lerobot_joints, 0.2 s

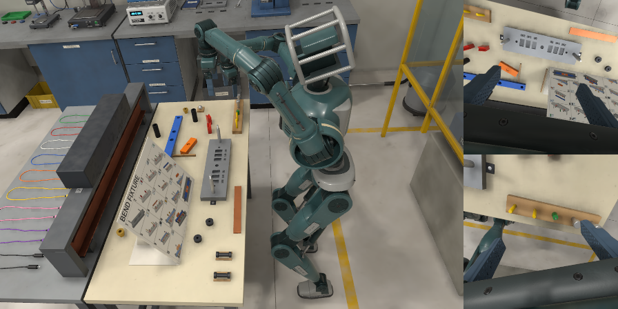R joints 109 73 -95 110 -80 101 10, 398 -358 214, -1 -1 -100, 45 -89 0, 110. L joints 149 -3 -124 60 -24 98 -131, 417 -20 443, 0 0 -100, 0 100 0, 110. Torso joints 406. Base. Camera 204 1089 1099, 11 -73 -67, -99 -8 -9
{"right_j1.pos": 109.1, "right_j2.pos": 73.0, "right_j3.pos": -95.2, "right_j4.pos": 109.7, "right_j5.pos": -80.2, "right_j6.pos": 101.2, "right_j7.pos": 10.4, "right_grip.pos": 100, "left_j1.pos": 149.4, "left_j2.pos": -3.0, "left_j3.pos": -124.0, "left_j4.pos": 60.5, "left_j5.pos": -23.6, "left_j6.pos": 98.3, "left_j7.pos": -131.0, "left_grip.pos": 100, "t1.pos": 405.6, "forward.pos": 0.0, "left.pos": 0.0, "turn_left.pos": 0.0}

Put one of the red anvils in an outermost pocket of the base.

{"right_j1.pos": 109.2, "right_j2.pos": 73.0, "right_j3.pos": -95.1, "right_j4.pos": 110.0, "right_j5.pos": -80.2, "right_j6.pos": 101.3, "right_j7.pos": 10.6, "right_grip.pos": 100, "left_j1.pos": 149.6, "left_j2.pos": -2.7, "left_j3.pos": -124.0, "left_j4.pos": 60.8, "left_j5.pos": -23.6, "left_j6.pos": 98.1, "left_j7.pos": -131.0, "left_grip.pos": 100, "t1.pos": 405.5, "forward.pos": 12.3, "left.pos": -13.1, "turn_left.pos": 0.6}
